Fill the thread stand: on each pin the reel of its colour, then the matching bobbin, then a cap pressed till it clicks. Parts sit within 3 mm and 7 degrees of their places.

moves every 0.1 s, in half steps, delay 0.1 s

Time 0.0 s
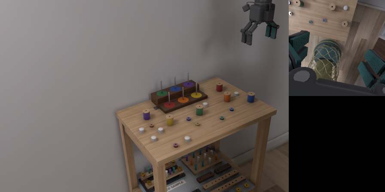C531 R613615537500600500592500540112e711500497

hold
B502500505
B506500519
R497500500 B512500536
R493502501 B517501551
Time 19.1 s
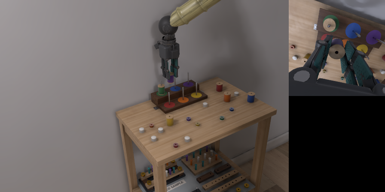C531 R524655561500600500588500547030e625538533

R574472571
R571480568e562490534
R559500557
R542520542
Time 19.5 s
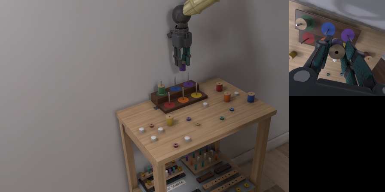C531 R540649577500600500588500547030e639533540

R521526521
R506520506
R499510499
R499502499
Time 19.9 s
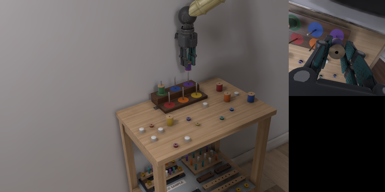C531 R546653583500600500588500547030e642535544

hold
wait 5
R499498499
hold
hold
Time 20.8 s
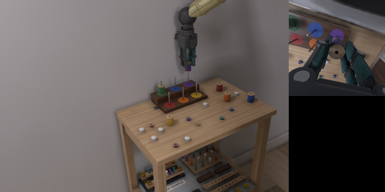C531 R546654583500600500588500547030e642535544

hold
R501502499
R503506497
R501510499
R500512500
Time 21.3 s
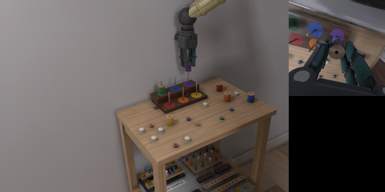C531 R546654582500600500588500547030e642535544

R500518500
R500522497
R500534497
R500546500
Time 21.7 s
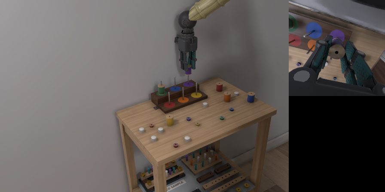C531 R546659582500600500588500547030e640537544

R500554500
R500552500e490528513
R500542497
R501528499
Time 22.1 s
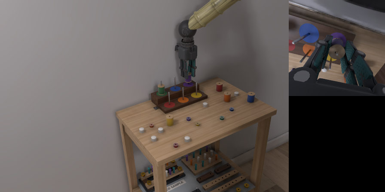C531 R546671582500600500588500547030e637543547

R500516500
R499510499
hold
hold
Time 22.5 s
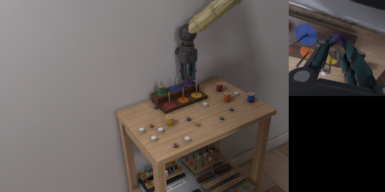C531 R546673582500600500588500547030e636545547

hold
R501498499500500500519
hold
hold
hold
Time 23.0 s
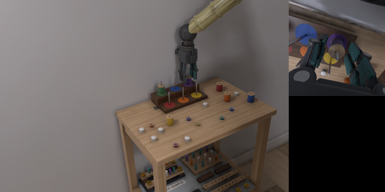C531 R546673582500600500588500547050e636544547

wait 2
R500484500
R500464500
R508440500
R523426497
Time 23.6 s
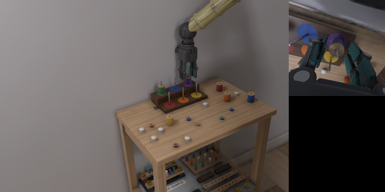C531 R546670582500600500588500547050e637543546

R548442497e555454499
R572474499
R591512500
R599536500
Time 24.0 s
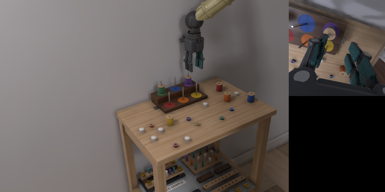C531 R556659582500600501588500547050e648533545

R599550497
R593556497e549498518
R581560499
R564558499
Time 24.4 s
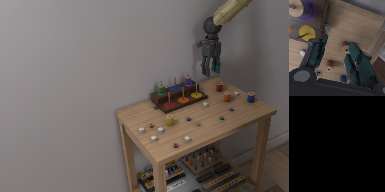C531 R577668582500600500588500547050e659530548

R534544497
R511528497
R501512499
hold
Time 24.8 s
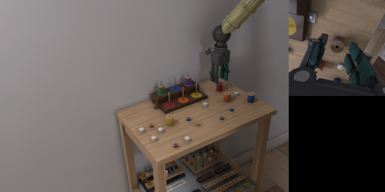C531 R586678582500600500588500547050e661533551

hold
hold
hold
R500504500
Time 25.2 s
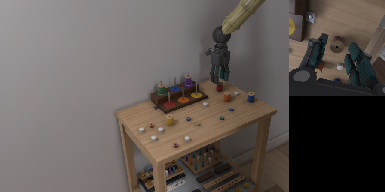C531 R586679582500600500588500547050e661533551

R501508499
R503510497
R503510497
R501510499
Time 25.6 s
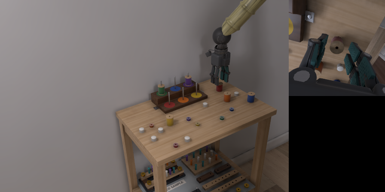C531 R586681581500600500588500547050e660533551

R501510499
R500510500
R500510500
R500510500
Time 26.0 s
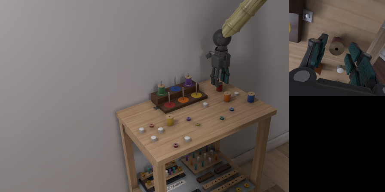C531 R586683581500600500588500547050e659535552

R500510500
R499510499
R499508499
R500506500
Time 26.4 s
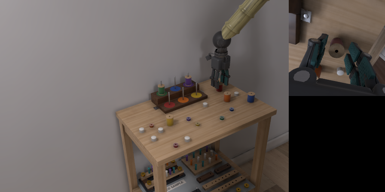C531 R586685581500600500588500547050e658536552

hold
hold
R499498499500500500476
hold
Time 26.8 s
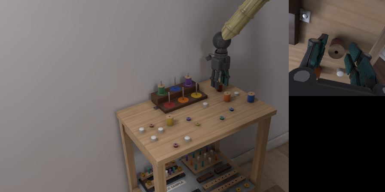C531 R586686582500600500588500547050e658536552

hold
R501500499
Re507502504
R500500500500500500493
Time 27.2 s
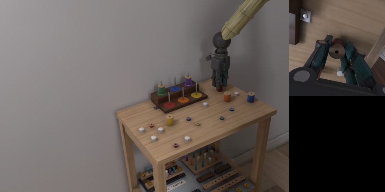C531 R586686581500600500588500547031e658536552

R500500500500500500504
hold
hold
hold
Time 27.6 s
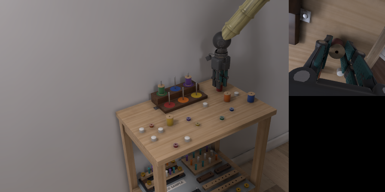C531 R586686581500600500588500547030e659536553

hold
R499486499
R497466497
R487438493
R475418486
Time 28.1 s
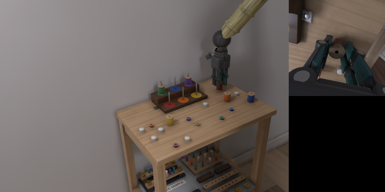C531 R586681581500600500588500547030e661532551

R453416476e503466472
R434426467e484476473
R421444463e463484472
R411460459e449494472
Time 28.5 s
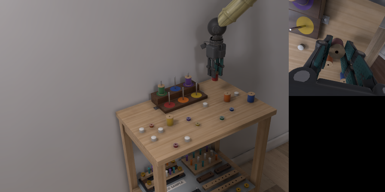C531 R577666577500600500588500547030e660527546

R405474453e439502473
R404480452e436506473
R405482453e435510472
R405482453e436512470
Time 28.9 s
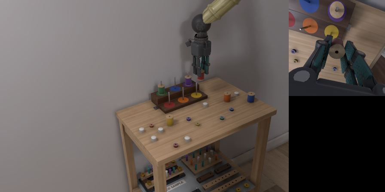C531 R557659567501600500588499547030e647527539

R405484453e435516472
R404486455e435518472
R402492453e434524470
R407502455
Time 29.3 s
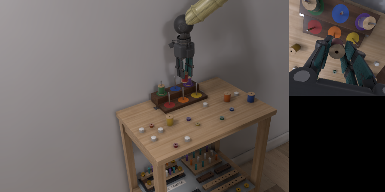C531 R536655557501600500588499547030e632530533

R425516462
R448530473
R473530487
R493522496
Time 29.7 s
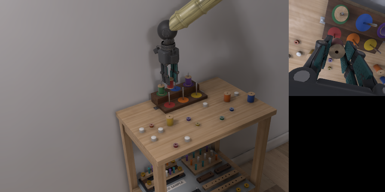C531 R520658549501600500588499547030e619537527

R500510500
hold
hold
hold
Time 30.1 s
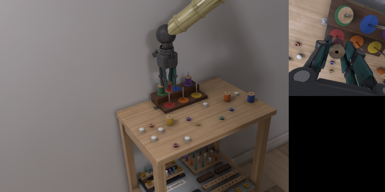C531 R519662548500600500588500547030e617539527

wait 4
R501502501
R501504501
R500510500
R500514500
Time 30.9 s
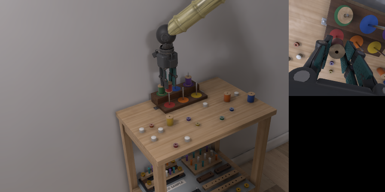C531 R519662549500600500588500547030e617539527

R500518500
R501524499
R500536500e492520508
R500546500
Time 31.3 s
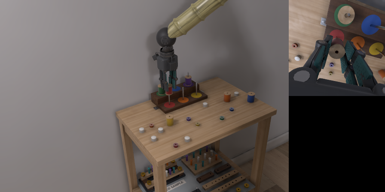C531 R519666548500600500588500547030e616541528

R500552500
R500552500
R500540500
R501530499
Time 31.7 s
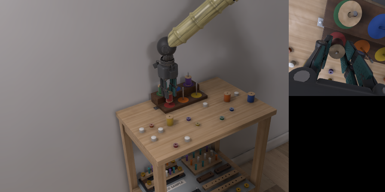C531 R519677548500600500588500547031e613547530

R500518500
R500508500
hold
hold
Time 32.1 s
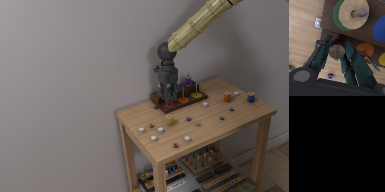C531 R519681548500600500588500547030e611549530

R500500500500500500519
hold
hold
hold
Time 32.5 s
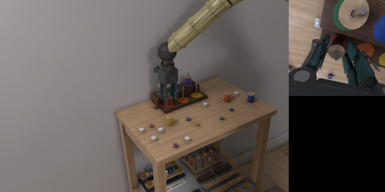C531 R519681549500600500588500547049e611549530

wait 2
R501488499
R501472499
R500448494e518472496
R499434484e521464493
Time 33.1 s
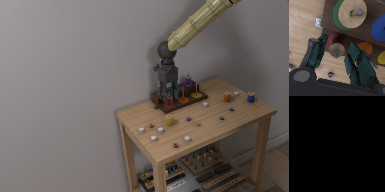C531 R519679548500600500588500547050e612547529

R497442463
R497462441
R496488419
R494508407
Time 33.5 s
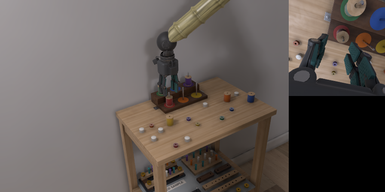C531 R519667541500600500588500547050e615539525

R496524405
R494534409
R496542428
R497542449e477516483
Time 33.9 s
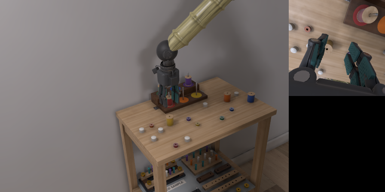C531 R517671521500600501588500547050e609536514

R499532473
R500520492
R501510499
hold
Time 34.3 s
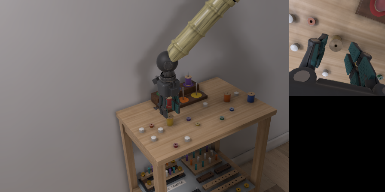C531 R517678514500600500588500547050e605539512

hold
hold
R500500500
R497506500
R497510500
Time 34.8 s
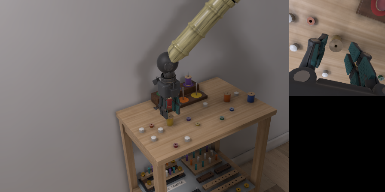C531 R517679514500600500588500547050e605539512

R497512500
R497510500
R499510499
R500510500
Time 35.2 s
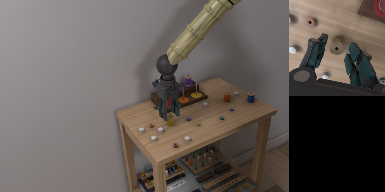C531 R516682514500600500588500547050e603541512

R501512501
R500512500
R501510499
R501510499
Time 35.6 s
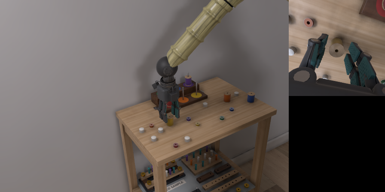C531 R517684514500600500588500547050e602543512

R500510500
R500508500
hold
hold
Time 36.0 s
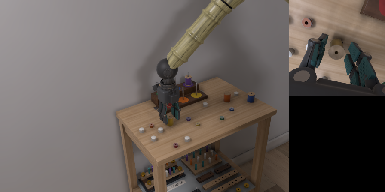C531 R517686514500600500588500547050e602544512

R499498499500500500476
hold
R500500500
hold
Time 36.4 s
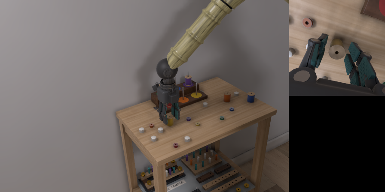C531 R516686514500600500588500547050e602544512

hold
hold
hold
hold
R500500500500500500493
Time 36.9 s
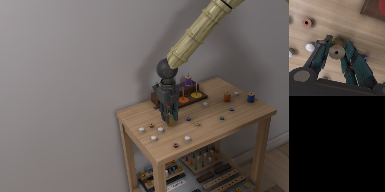C531 R517686514500600500588500547031e602544512

R500500500500500500504
hold
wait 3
R503484503
R508468511
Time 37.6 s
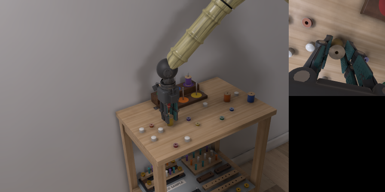C531 R517686514500600500588500547031e602544512

R527452535
R544446561e557462540
R555446578e568464551
R561452583e569468550
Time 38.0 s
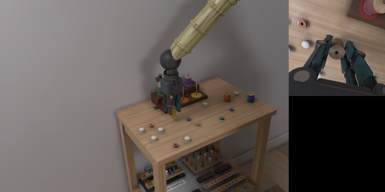C531 R522677522500600500588500547031e610537516

R561456583e568470545
R561458583e568474542
R562460585e568478542
R562462588e569480541
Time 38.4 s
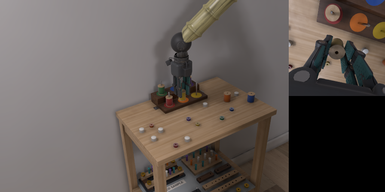C531 R535667540500600500588500547031e625531526

R562464588e568484540
R561468586e565490537
R552482575e554496531
R542498559
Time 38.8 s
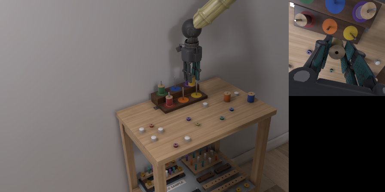C531 R548659559500600500588500547031e640527536

R524512533
R506518511
R500512500
hold
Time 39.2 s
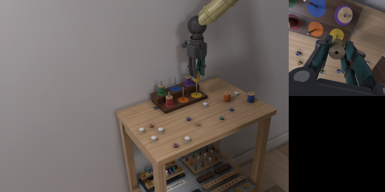C531 R554661567500600500588500547031e644529540

hold
R500500500
hold
hold
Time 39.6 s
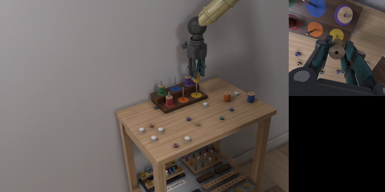C531 R554661567500600500588500547031e644529539

R499500499
hold
R499500499
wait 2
R499502499
R499506499
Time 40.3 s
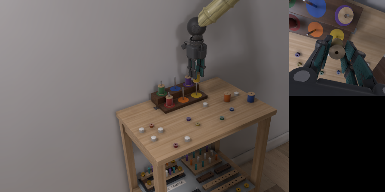C531 R554662567500600500588500547031e644529539

R500510500
R500514500
R500518500
R499522499
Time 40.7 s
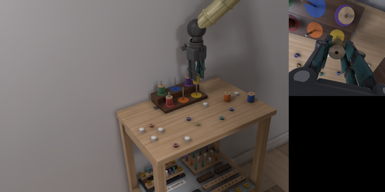C531 R554665567500600500588500547031e642530540

R499534499
R499546499
R500552500e486528514
R500552500
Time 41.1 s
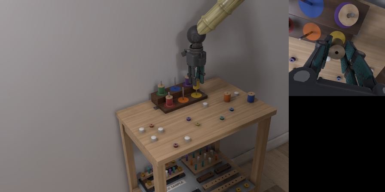C531 R554674567500600500588500547031e639535542

R500542500
R499530499
R500516497
R500510500
